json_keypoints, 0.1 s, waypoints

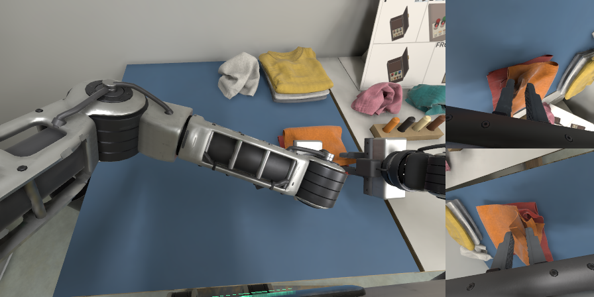R 352 -317 111, 61 13 -78, -79 6 -61, 21. L 360 -210 109, 58 -29 -76, 78 -7 62, 19. Base. Head -5 55. Camera 112 -6 546, 57 -5 -82, -9 -100 0
{"right": {"points": [278.8, -332.7, 205.2, 368.1, -318.3, 123.7, 335.9, -315.9, 99.0]}, "left": {"points": [289.8, -176.2, 200.3, 375.0, -211.8, 121.2, 344.5, -209.2, 96.8]}, "base": [0.0, 0.0, 0.000], "head": [-0.088, 0.959]}

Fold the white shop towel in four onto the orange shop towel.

{"right": {"points": [264.3, -332.2, 208.3, 353.7, -317.9, 126.9, 321.5, -315.4, 102.2]}, "left": {"points": [276.1, -175.9, 204.1, 362.8, -211.5, 126.1, 328.5, -208.7, 99.0]}, "base": [0.3, 0.0, 0.000], "head": [-0.088, 0.955]}
